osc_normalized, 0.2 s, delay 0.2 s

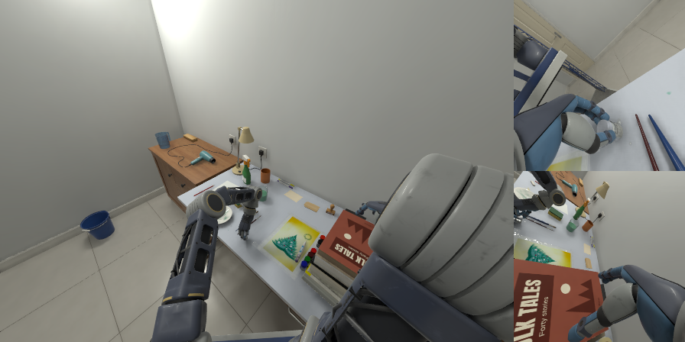R 496 -381 347, 0 0 -100, 100 0 0, 81, tips 13 -11 103, 20 89 104, 5 90 105, -8 34 56. L 704 34 41, 0 0 -100, 93 -37 0, 16, tips 13 -24 103, 21 -51 105, 5 -55 105, -9 -36 47. Camera 151 -5 795, 83 -4 -56, -5 -100 0

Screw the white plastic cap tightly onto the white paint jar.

[0.000, 0.000, 0.000, 0.000, 0.000, 0.000, -1.00, 0.000, 0.000, 0.000, 0.000, 0.000, 0.000, 0.000, 0.000, 0.000, 0.000, 0.000, 0.000, 0.000, 0.000, 0.004, 0.000, 0.000, 0.000, 0.96, 0.000, 0.000, 0.000, 0.000, 0.000, 0.000, 0.000, 0.000, 0.000, 0.000, 0.000, 0.000]
